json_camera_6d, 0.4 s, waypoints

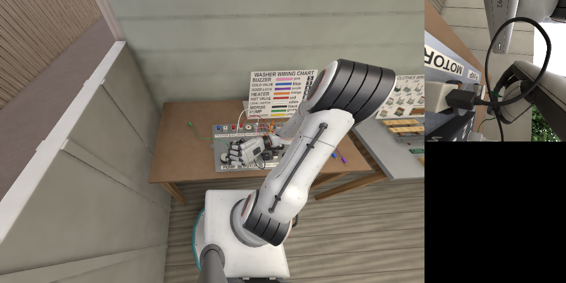R 83 63 769, -76 -3 65, -53 62 -58, 0, tips 26 50 154, 26 80 156, 9 64 89, -14 61 80, -31 60 72. Base. Head 0 56. Camera 751, 0 -55 -83
{"arm": {"position": [0.083, 0.063, 0.769], "rotation": [0.388, 0.781, 0.490, -0.526, 0.624, -0.578], "gripper": 0.000, "thumb": [0.026, 0.050, 0.154], "index": [0.026, 0.080, 0.156], "middle": [0.009, 0.064, 0.089], "ring": [-0.014, 0.061, 0.080], "little": [-0.031, 0.060, 0.072]}, "base": [0.000, 0.000, 0.000], "head": [0.000, 0.984]}

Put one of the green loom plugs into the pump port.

{"arm": {"position": [0.110, 0.069, 0.767], "rotation": [0.382, 0.791, 0.478, -0.575, 0.608, -0.547], "gripper": 0.000, "thumb": [0.029, 0.077, 0.140], "index": [0.032, 0.055, 0.140], "middle": [0.009, 0.064, 0.089], "ring": [-0.014, 0.061, 0.079], "little": [-0.031, 0.059, 0.072]}, "base": [0.000, 0.000, 0.000], "head": [0.000, 0.984]}
